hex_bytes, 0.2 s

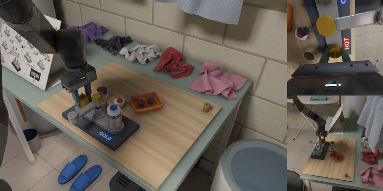R -212 540 667, 0 100 0, -68 0 -74, 37. Base. Camera 619, 0 61 79, 100 -1 0

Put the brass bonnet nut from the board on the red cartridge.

808802804800803CF4CEC800800800
